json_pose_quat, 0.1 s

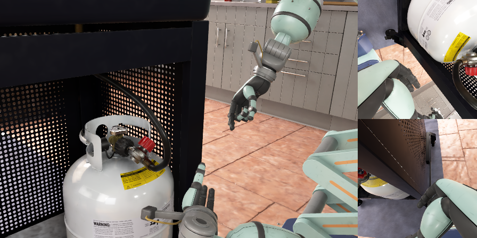R 414 132 615, -27 73 -63, 75 -25 -61, 40, tips 15 9 125, 15 84 126, 6 44 74, -10 40 66. L 385 395 561, 33 -85 42, -24 35 91, 57, tips 15 -10 125, 21 -82 126, 4 -83 125, -13 -83 122. Camera 67 973 922, 52 -79 -32, -83 -55 3
{"right": {"position": [0.414, 0.132, 0.615], "rotation": [0.426, -0.787, -0.442, -0.067], "gripper": 0.040, "thumb": [0.015, 0.009, 0.125], "index": [0.015, 0.084, 0.126], "middle": [0.006, 0.044, 0.074], "ring": [-0.010, 0.040, 0.066]}, "left": {"position": [0.385, 0.395, 0.561], "rotation": [0.819, 0.536, 0.075, 0.194], "gripper": 0.057, "thumb": [0.015, -0.010, 0.125], "index": [0.021, -0.082, 0.126], "middle": [0.004, -0.083, 0.125], "ring": [-0.013, -0.083, 0.122]}}

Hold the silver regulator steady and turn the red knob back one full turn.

{"right": {"position": [0.405, 0.165, 0.625], "rotation": [0.561, -0.771, -0.298, -0.052], "gripper": 0.038, "thumb": [0.015, 0.007, 0.125], "index": [0.015, 0.084, 0.125], "middle": [0.007, 0.044, 0.074], "ring": [-0.010, 0.040, 0.065]}, "left": {"position": [0.397, 0.399, 0.561], "rotation": [0.817, 0.540, 0.091, 0.178], "gripper": 0.047, "thumb": [0.015, -0.018, 0.125], "index": [0.021, -0.079, 0.126], "middle": [0.004, -0.081, 0.125], "ring": [-0.013, -0.078, 0.122]}}
